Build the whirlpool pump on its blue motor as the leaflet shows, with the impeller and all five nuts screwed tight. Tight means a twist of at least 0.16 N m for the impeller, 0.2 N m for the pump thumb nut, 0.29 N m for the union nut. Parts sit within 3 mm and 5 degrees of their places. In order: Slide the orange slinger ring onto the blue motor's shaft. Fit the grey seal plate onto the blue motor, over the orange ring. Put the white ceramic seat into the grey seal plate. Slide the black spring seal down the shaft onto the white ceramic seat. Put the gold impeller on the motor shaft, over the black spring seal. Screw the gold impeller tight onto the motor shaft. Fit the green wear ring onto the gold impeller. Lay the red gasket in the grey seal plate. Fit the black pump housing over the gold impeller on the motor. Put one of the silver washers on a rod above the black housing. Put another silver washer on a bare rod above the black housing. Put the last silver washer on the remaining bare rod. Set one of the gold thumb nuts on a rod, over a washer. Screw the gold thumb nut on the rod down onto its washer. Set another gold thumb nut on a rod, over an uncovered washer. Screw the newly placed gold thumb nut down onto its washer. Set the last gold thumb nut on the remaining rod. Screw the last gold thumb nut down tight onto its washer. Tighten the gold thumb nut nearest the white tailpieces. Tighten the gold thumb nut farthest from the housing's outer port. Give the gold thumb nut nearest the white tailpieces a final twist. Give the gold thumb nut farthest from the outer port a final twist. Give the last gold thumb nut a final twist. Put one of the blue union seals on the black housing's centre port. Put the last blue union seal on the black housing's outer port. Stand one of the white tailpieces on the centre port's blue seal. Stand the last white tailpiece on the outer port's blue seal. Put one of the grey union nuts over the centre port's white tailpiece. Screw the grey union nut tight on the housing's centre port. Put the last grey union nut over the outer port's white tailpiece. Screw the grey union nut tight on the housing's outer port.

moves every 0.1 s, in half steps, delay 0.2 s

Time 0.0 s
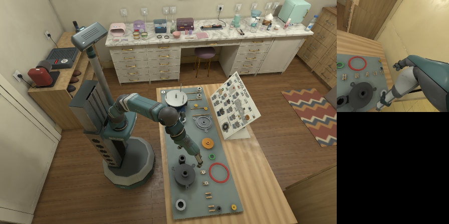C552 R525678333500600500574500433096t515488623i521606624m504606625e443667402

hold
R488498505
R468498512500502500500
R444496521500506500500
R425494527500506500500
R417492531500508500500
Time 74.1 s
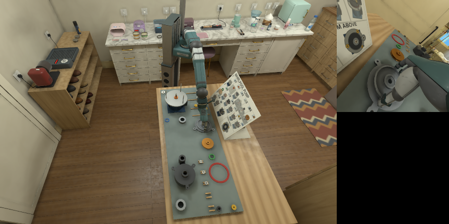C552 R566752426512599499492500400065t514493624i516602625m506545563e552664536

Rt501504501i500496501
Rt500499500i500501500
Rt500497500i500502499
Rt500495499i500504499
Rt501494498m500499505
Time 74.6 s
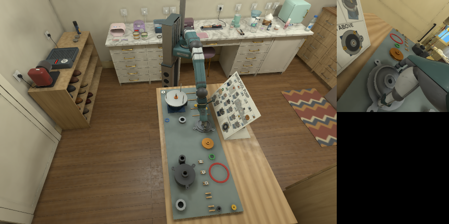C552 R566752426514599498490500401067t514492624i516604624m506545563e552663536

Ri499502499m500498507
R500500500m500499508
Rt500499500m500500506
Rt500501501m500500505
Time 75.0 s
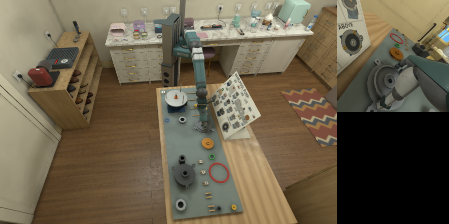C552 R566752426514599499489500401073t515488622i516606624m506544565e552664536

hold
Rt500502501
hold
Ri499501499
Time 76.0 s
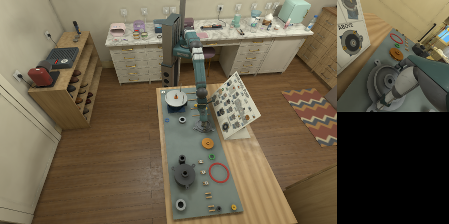C552 R566752426514599498490500401072t515487623i515605624m506543574e552664536

Ri499503498
Ri499504498
hold
Ri500505498
R499502501
hold
Ri500504498
R500502500
hold
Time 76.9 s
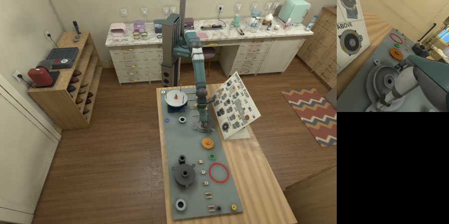C552 R566752426514599499489500401072t515488623i515605624m506543574e552664536

hold
Rt500505501i500494501
Ri500493501
Rt500505501i500498501
Rt500509502i500495501
Rt500518504i500486503m500500497
Rt500527504i500476504
Rt500529504i500474504m500500497
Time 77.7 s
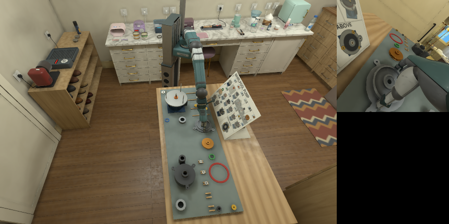C552 R566752425514599498489500401068t515490623i515603625m506543574e552664536

Ri501476503m500500497
Rm500500497
Rm500500497
hold
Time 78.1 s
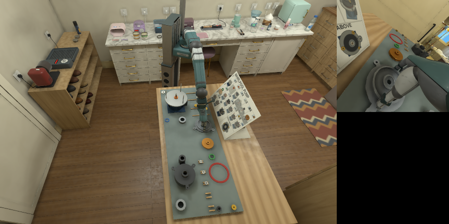C552 R566751425514599498489499401067t515490624i515600625m506543571e552664536

R500492503i500477503m500500497
R500468503
R501436501
R501412501i500484501m500501497
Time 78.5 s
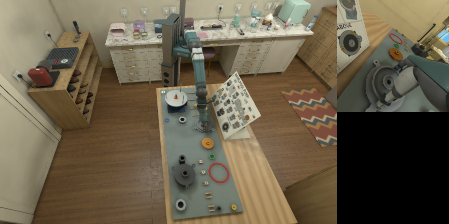C552 R566751425514599498489500401066t515490624i516599626m506543567e551664536

R500398500t501520497i501486497
R500394500t499486497i499495498m500500509
R500432500t500478497i501480496
R500478500t499488498i500488498
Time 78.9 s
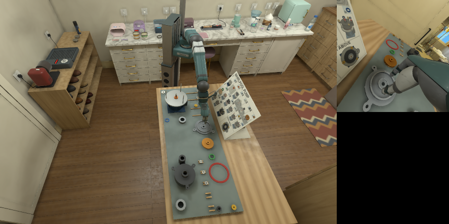C552 R566734426514599498489500401021t515521627i516570629m506544564e551652539

Rt500497499
Rt500504499i500495499
R500498500t500509500
hold
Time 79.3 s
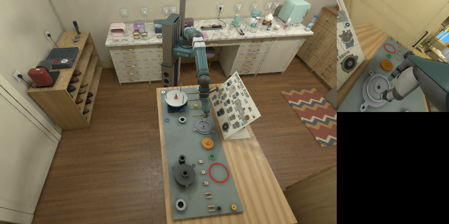C552 R566725426514599499489500401026t515508625i516554625m506544574e551648540

Rt500508500i500499500
Rt500508500
Rt500512500i500502501
R497508497500502500500t500498500i498522501
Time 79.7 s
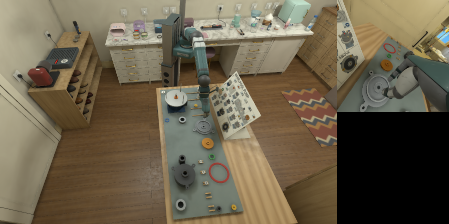C552 R566725425514599499489500401016t515516625i517551625m506544574e551649540

R493520493500504497500t500482500i499533500
R494528490500506497500t500469500i499545499
R494530490500504497500t500473499i500536497
R492530491499504499500t500482498i500522497
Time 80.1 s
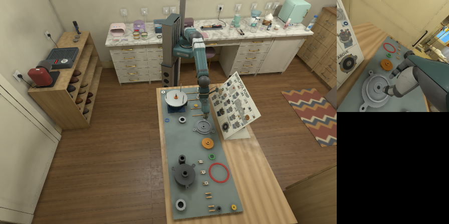C552 R565726425514599498489500401017t515521625i516562627m506544574e551651539

R493530493499504499500
R496532496t500496499
R497530497499502499500
R496532498
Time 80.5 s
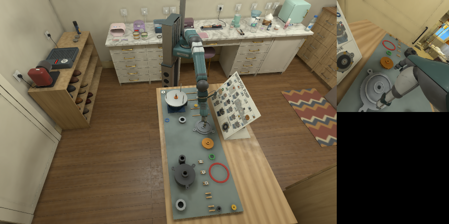C552 R564733423516599498485500401070t515489623i515605624m506544574e550657537

R497532500
R499530499
R500526500
R500516500
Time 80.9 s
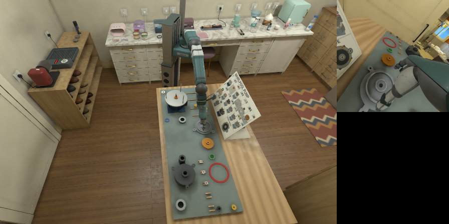C552 R563740422517599497484500401072t515488623i515605624m506544574e550661536

R500508500
hold
hold
hold
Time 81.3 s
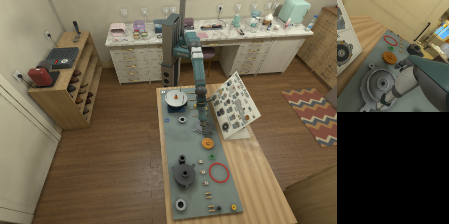C552 R563744422517599497484500401072t515488623i515605624m506544574e550664536

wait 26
R508516500
R516532499500498500500
R513534499
R506526500
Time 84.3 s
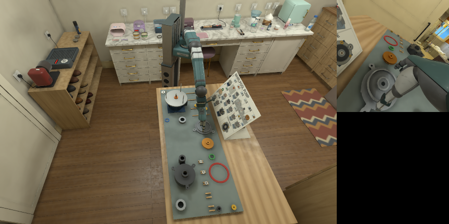C552 R564745422517598497484500401072t515488623i515605624m506544574e550665536

R501512501
hold
hold
R500502500
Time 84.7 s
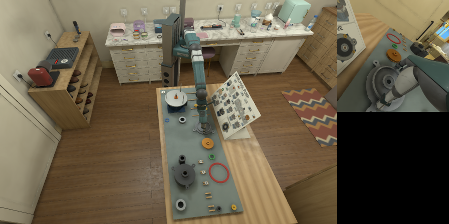C552 R565751422517599498485500401072t515488623i515605624m506544574e551669535

hold
R500504500
hold
R500504500
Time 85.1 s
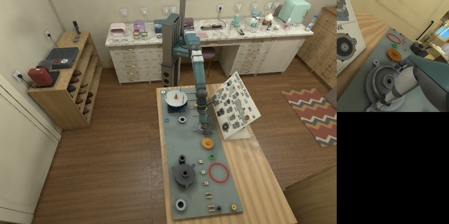C552 R566751422517599497485500401072t515488623i515605624m506544574e551669535

R500504500
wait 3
R500504500
hold
Rt500501500
hold
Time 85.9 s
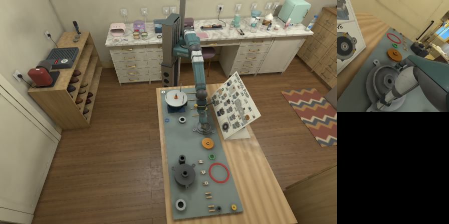C552 R566752422517599497485500401073t515487623i515605624m506544574e551670535

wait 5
Ri501501500
hold
Rt500501500
Rt500503501i500495501
hold
Ri499495501
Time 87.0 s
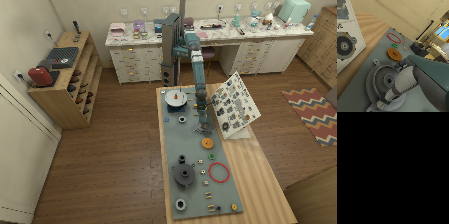C552 R565752422517599497485500401072t515488623i516606624m506544574e551670535

R501504501t500511503i499493502
Rm500500498
Rm500500497
hold
Rm500500498
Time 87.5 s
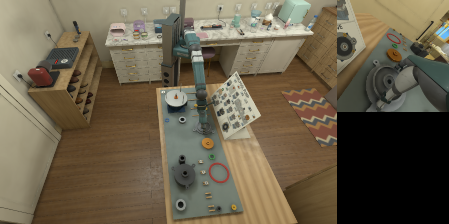C552 R566752422517598497485500401069t515489623i515602625m506544573e551670535

hold
hold
hold
hold
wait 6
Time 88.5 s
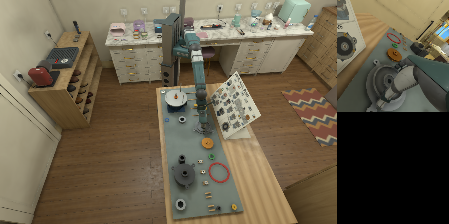C552 R566752422517599497485500401069t515489623i515603625m507544570e551670535

hold
R500502500t500504501i500497501
R500500500t502499500i500501500
Rt500498499i500502499
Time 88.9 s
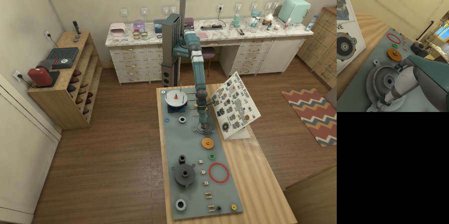C552 R566752422517599497485500401068t515490624i515603625m507544570e551670535

Ri500502499
Ri500502499
hold
Rt501500500i500503499
hold
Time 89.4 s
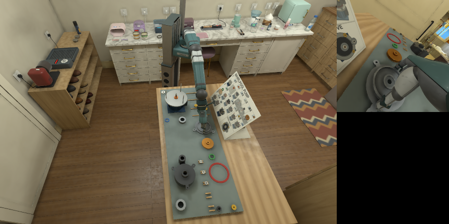C552 R566752422517599497485500401071t515488623i515603624m507544570e551670535

Ri500503499
Ri500503499
R500498500t500500499
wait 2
Rt501500501i500499500m500500502
Rt500501502m500500503
